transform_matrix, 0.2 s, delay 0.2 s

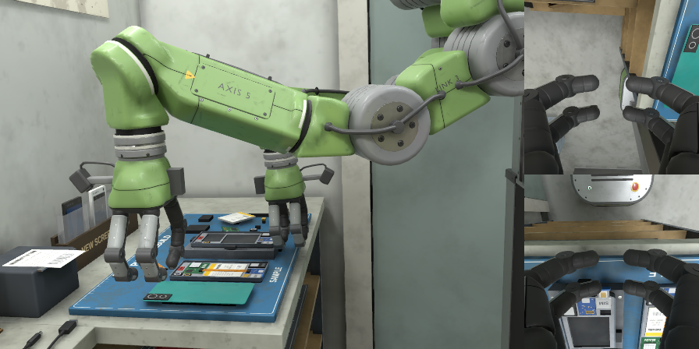R 329 -3 36, -9 0 -100, -1 100 0, 23, tips 18 -19 131, 18 19 131, -18 20 131, -18 -19 131. L 456 334 110, 0 0 -100, 2 -100 0, 25, tips 18 21 130, 18 -20 131, -18 -20 130, -18 21 131. Base. Camera 195 910 349, 19 -96 -19, -98 -19 -5
right matrix: -0.995 -0.011 -0.095 0.329 -0.010 1.000 -0.004 -0.003 0.095 -0.003 -0.995 0.036; gripper: 0.023; thumb: 0.018 -0.019 0.131; index: 0.018 0.019 0.131; middle: -0.018 0.020 0.131; ring: -0.018 -0.019 0.131
left matrix: 1.000 0.023 0.003 0.456 0.023 -1.000 0.000 0.334 0.003 0.001 -1.000 0.110; gripper: 0.025; thumb: 0.018 0.021 0.130; index: 0.018 -0.020 0.131; middle: -0.018 -0.020 0.130; ring: -0.018 0.021 0.131
base: 0.000 0.000 0.000

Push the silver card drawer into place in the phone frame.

right matrix: -0.995 -0.011 -0.096 0.335 -0.011 1.000 -0.004 0.004 0.096 -0.002 -0.995 0.036; middle: -0.018 0.019 0.131
left gripper: 0.024; thumb: 0.018 0.020 0.131; index: 0.018 -0.020 0.130; middle: -0.018 -0.021 0.130; ring: -0.018 0.021 0.130
